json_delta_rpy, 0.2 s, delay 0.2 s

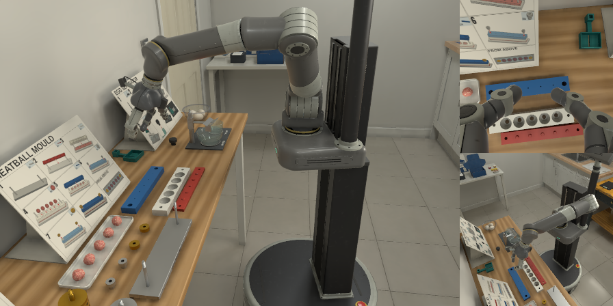R 626 113 1087, 39 -16 -91, -35 -94 2, 41, tips 0 -33 176, 30 124 157, 0 31 178, -30 125 157. Base. Camera 331 1247 1556, 0 -89 -45, -100 2 -5

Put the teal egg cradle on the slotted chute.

{"arm": {"position": {"x": 18.8, "y": -35.1, "z": -18.6}, "rotation": {"roll": 3.0, "pitch": 1.6, "yaw": -14.0}, "grip": 0.63, "thumb": {"thumb_x": 0.0, "thumb_y": -3.1, "thumb_z": 0.1}, "middle": {"middle_x": 0.0, "middle_y": 3.6, "middle_z": 0.2}}}
